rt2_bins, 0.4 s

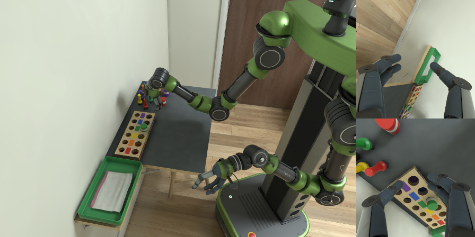R 537 -490 92, 0 0 -100, -47 88 0, 50, tips 0 -34 145, 12 33 146, -12 33 147. L 499 110 162, 71 0 -71, 71 0 71, 60, tips 0 39 145, 12 -38 146, -12 -38 147. Base. Camera 764 595 1045, -24 -68 -69, -95 33 0

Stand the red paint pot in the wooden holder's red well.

0 94 88 126 128 127 112 155 128 128 128 128 128 128 128 128 128 128 128 128 128 128 128 134 128 128 128 128 128 128 128 128 128 128 128 128
